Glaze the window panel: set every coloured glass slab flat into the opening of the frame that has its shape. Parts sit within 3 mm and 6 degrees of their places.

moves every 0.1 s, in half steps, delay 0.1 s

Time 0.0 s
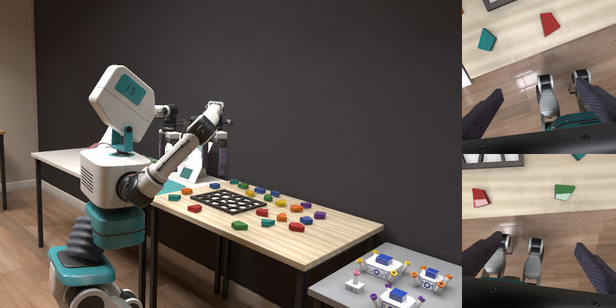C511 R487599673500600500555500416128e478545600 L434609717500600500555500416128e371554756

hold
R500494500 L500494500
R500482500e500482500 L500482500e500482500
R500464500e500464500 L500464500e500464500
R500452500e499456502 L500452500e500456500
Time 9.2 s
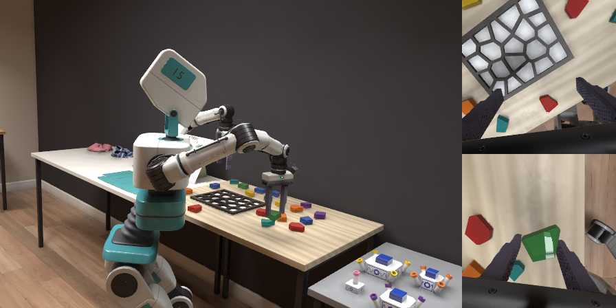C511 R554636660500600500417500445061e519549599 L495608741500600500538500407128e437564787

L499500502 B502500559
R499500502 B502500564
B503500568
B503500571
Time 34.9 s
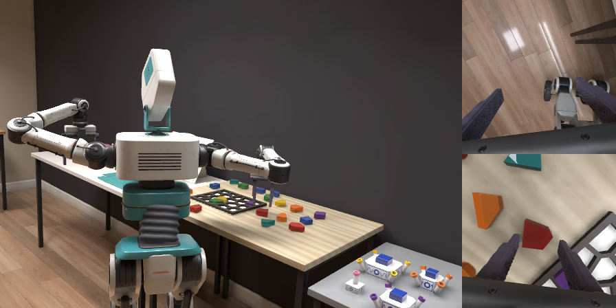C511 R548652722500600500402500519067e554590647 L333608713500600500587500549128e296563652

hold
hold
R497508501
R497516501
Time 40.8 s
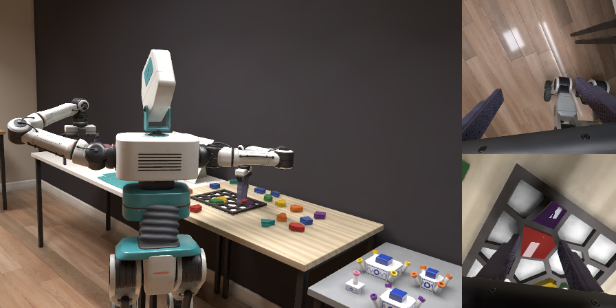C511 R524655755500600500464500407068e564585691 L333608713500600500587500549128e296564652

R509468510500496500500
R524478525499488502500
R550484548500478500500
R571488570500468500500
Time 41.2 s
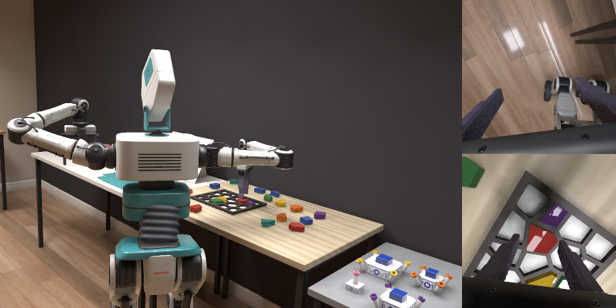C511 R528648759499600500471500404068e564585693 L333608713500600500587500549128e296564652

R587494585498460499500
R594498592501456498500
R597500596503456499500
R595502595503456499500
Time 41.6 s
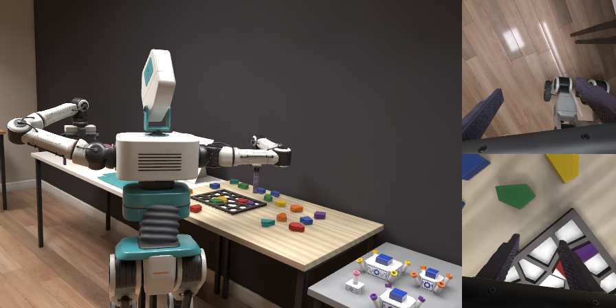C511 R544647775499600499496499400068e563584702 L333608713500600500587500549128e296564652

R594504592502456496500
R588506585502460496500
R577510576502466496500e457494584 Le500500500
R561516562503472497500
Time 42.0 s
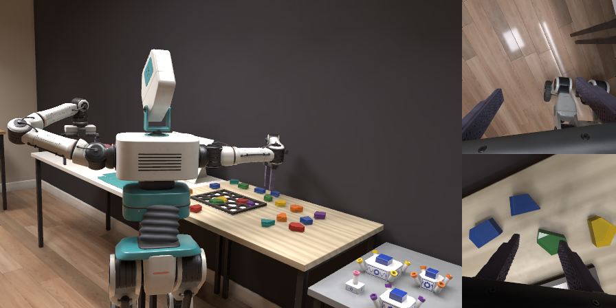C511 R564647794498600499528500404068e556585720 L333608713500600500587500549128e296564652

R542520541503482497500
R522524520502492496500
R510514508
hold
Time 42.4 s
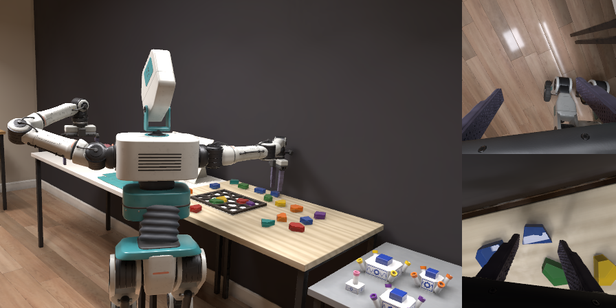C511 R573652803499600500541500409068e548585733 L333608713500600500587500549128e296564652

hold
R499508502
R499516502
R497522501
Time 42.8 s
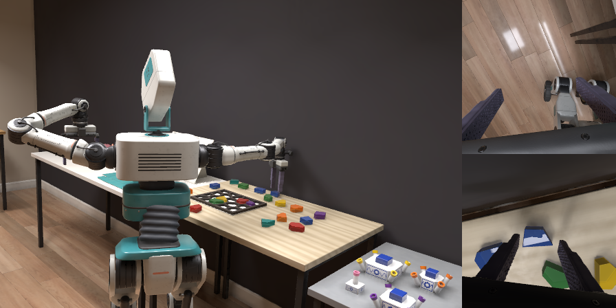C511 R574653804500600500541500409068e549585733 L333608713500600500587500549128e296564652

R500522500
R500518500
R500512500
hold
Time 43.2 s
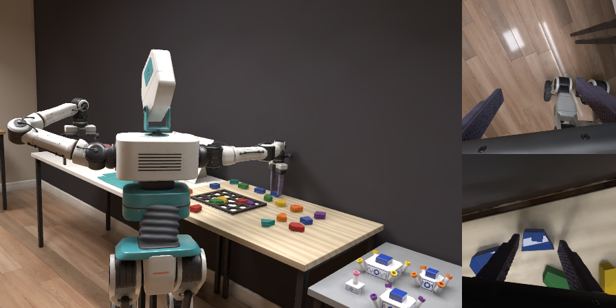C511 R574657804500600500541500409068e548586733 L333608713500600500587500549128e296564652

hold
R500500500
hold
R500500500500500500482
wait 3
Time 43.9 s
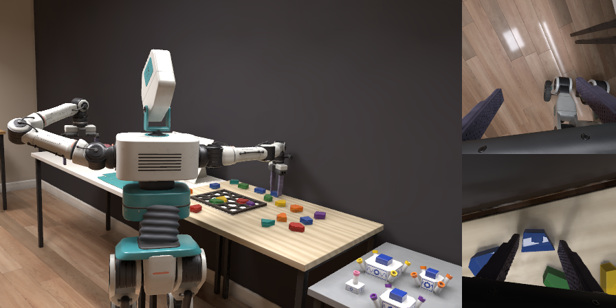C511 R573658804500600500541500409064e548587733 L333608713500600500587500549128e296564652

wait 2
R500496500500500500492
R500480500
R498460499
R493450497500504500500
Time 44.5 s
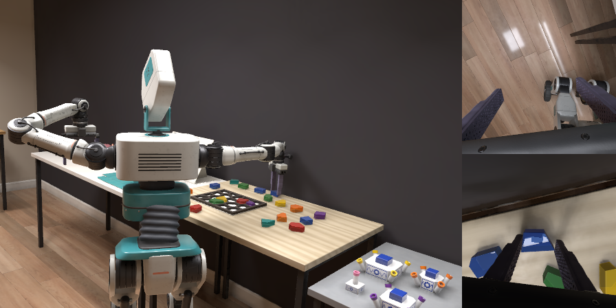C511 R573656804500600500541500409056e549586733 L334608713500600500587500549128e296564652

R478450495500508500500
R449458488500522500500
R417468481500536500500
R392480474499546502500
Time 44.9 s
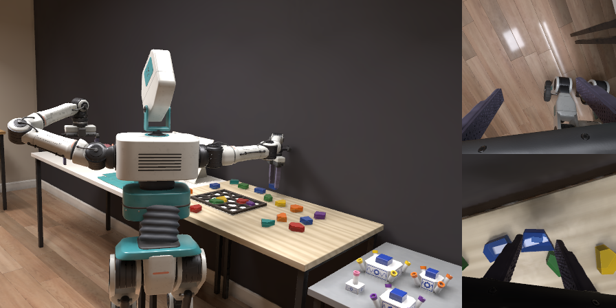C511 R568646803500600500533500406056e551584729 L333608713500600500587500549128e296564652

R376490469499552502500
R370498469499554502500
R368500468498556504500
R368500468498556504500
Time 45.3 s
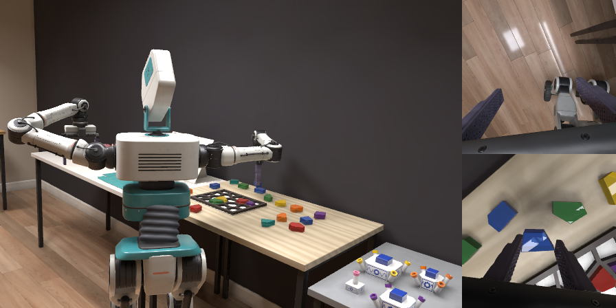C511 R543643796501600501497501400056e555584722 L333608713500600500587500549128e296564652

R368502470499556502500
R366502469499556502500e482494527
R366500469499556502500e478492534
R368500470499556502500e471494544
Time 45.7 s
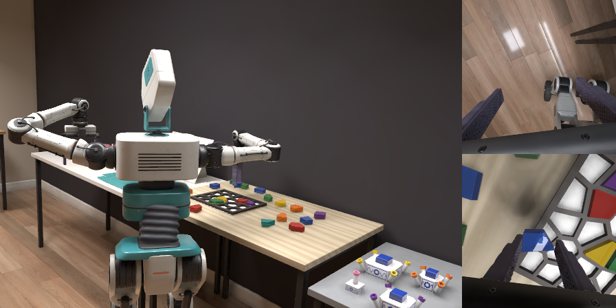C511 R514643790501600501456501410056e553584726 L333608713500600500587500549128e296563652

R372504470499556502500e461496553
R386508473499550502500
R404512476499542502500
R437516485499528502500
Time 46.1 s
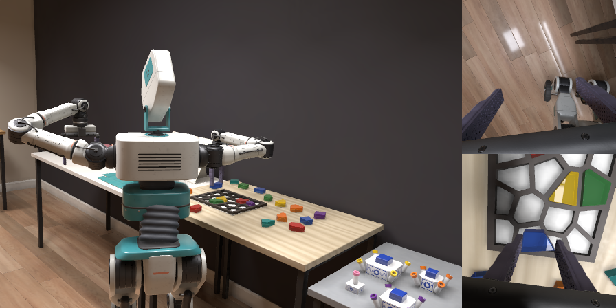C511 R485644782501600500422501437056e543583739 L333608713500600500587500549128e296564652

R468522494499514502500
R488530497
R498534499
R500522500
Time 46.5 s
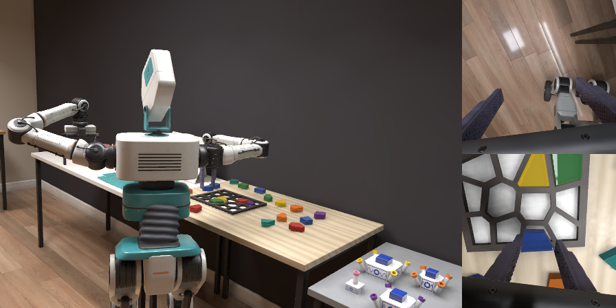C511 R478649781500600500416500445056e541584741 L333608713500600500587500549128e296564652

R502508501
hold
hold
hold
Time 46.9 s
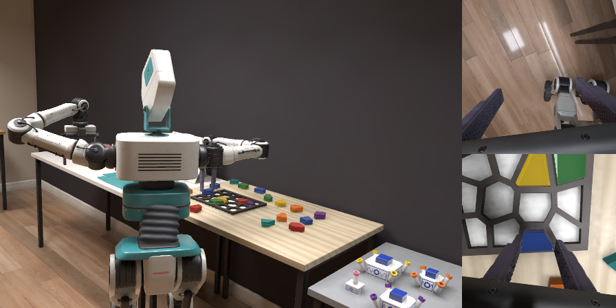C511 R478652781500600500416500445056e542585741 L333608713500600500587500549128e296564652

R500502500502502501500
R500508500
R500510500500502500500
R500510500
R500510500
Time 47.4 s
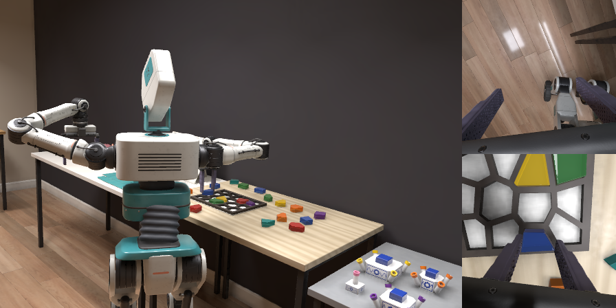C511 R478654781500600500415500447056e542586740 L333608713500600500587500549128e296564652

R500510500
R500510500
R500510500
R500506500
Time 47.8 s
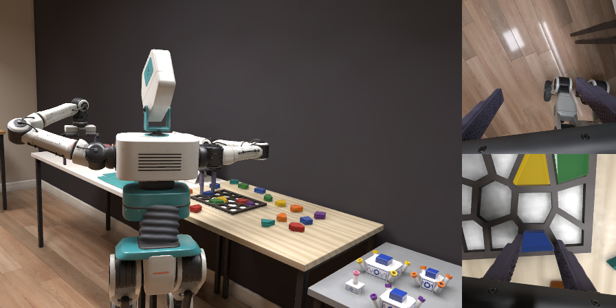C511 R478656781500600500416500447056e542586741 L333608713500600500587500549128e296564652

hold
hold
R500500500500500500510
R500500500500500500505
hold
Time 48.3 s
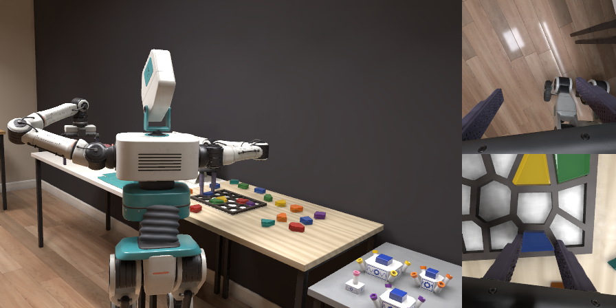C511 R478656781500600500416500447058e542587741 L333608713500600500587500549128e296564652

hold
hold
hold
R500490500
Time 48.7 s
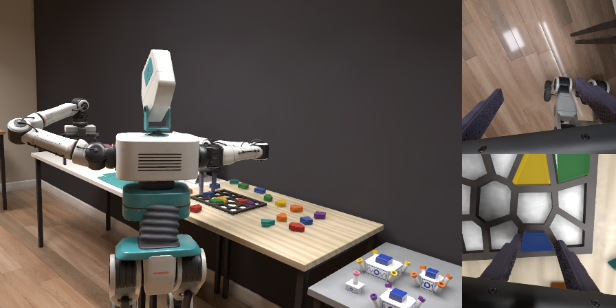C511 R478656781500600500416500447061e542587741 L333608713500600500587500549128e296564652

R500468500
R500460504500504500500
R502468512500510500500
R504478532500526500500
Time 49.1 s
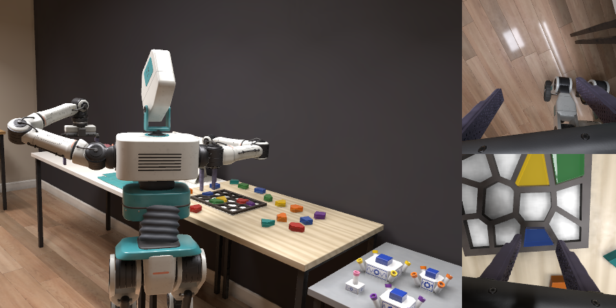C511 R478650782500600500414500449061e541585741 L333608713500600500587500549128e296564652

R512482561500552500500e480486518
R516488588500576500500
R519494607500592500500
R522500615500598500500
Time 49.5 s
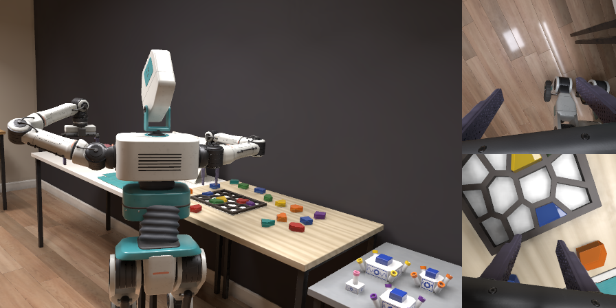C511 R481647800500600500400500500061e535583747 L333608713500600500587500549128e296564652

R523502619500602500500
R520506612503596499500
R517512597503584499500
R513520574503562499500
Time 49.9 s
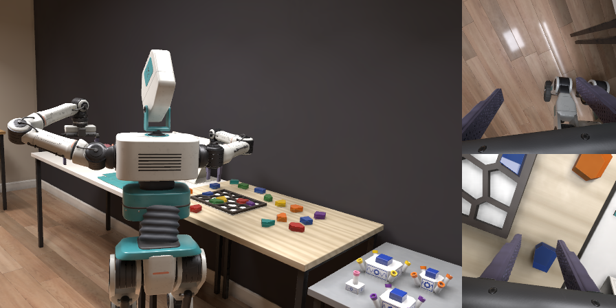C511 R486648823499600499424500565061e519583756 L333608713500600500587500549128e296564652

R510526545503538499500
R504522521503518497500
R501512507
hold
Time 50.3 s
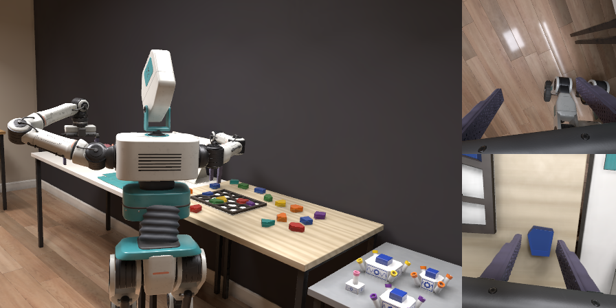C511 R487652829500600500437500578061e513585759 L333608713500600500587500549128e296564652

hold
hold
R502508501500498500500
R502516501
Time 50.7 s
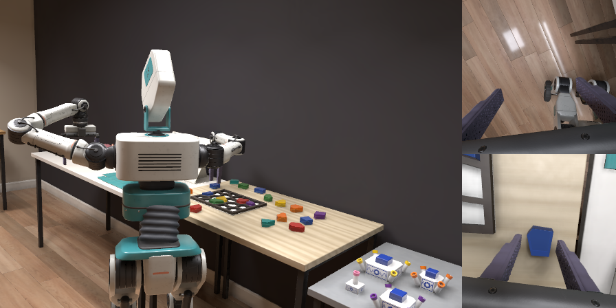C511 R487652829500600500437500577061e513585759 L333608713500600500587500549128e296564652

R500522500
R500522500
R500518500
R500512500
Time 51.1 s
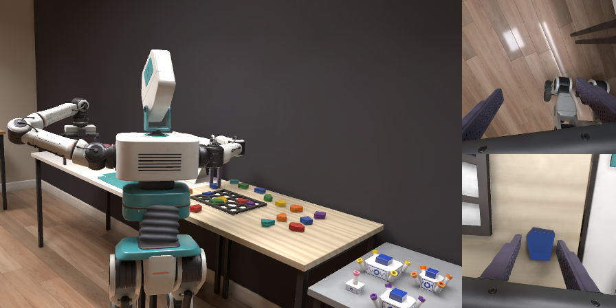C511 R487657829500600500436500577061e513587759 L333608713500600500587500549128e296564652

hold
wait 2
R500500500500500500479
hold
hold
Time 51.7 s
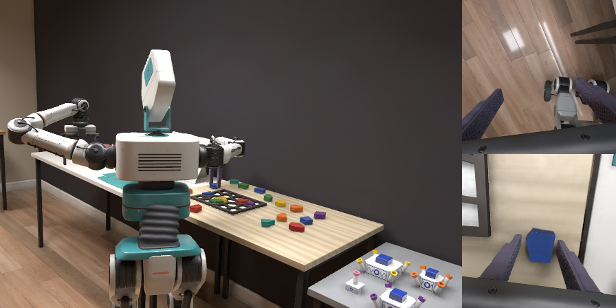C511 R487658829500600500436500577061e513588759 L333608713500600500587500549128e296564652

hold
hold
hold
R500488500500500500492
R500470500
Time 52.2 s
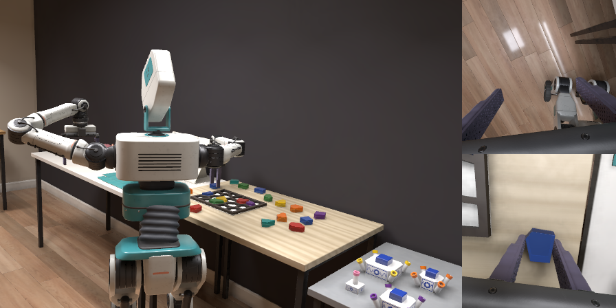C511 R487657829500600500436500577047e513587759 L333608713500600500587500549128e296564652

R501454498500496500500
R503448493500490500500
R511452474500474500500
R520462450499450502500
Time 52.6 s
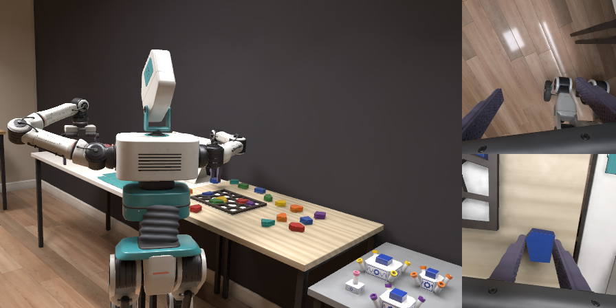C511 R487648828500600500432500573047e514584758 L333608713500600500587500549128e296564652

R531474428499428502500
R537486414498412499500
R538494405498404499500e586494436
R539498404497402501500
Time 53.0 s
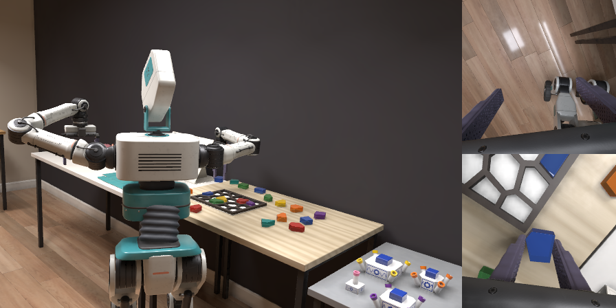C511 R495643812501600501403500524047e531582749 L333608713500600500587500549128e296564652

R539500404497402501500
R539500404497402501500
R539500404498402499500
R541500404498402499500
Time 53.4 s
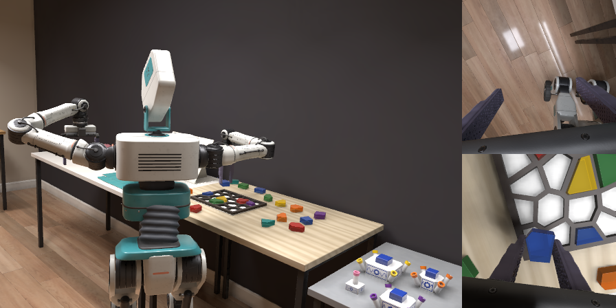C511 R504643789500600501417501445047e551583729 L333608713500600500587500549128e296564652

R541500404498402499500
R541500404496404500500
R539500404496402498500
R538500405498402499500
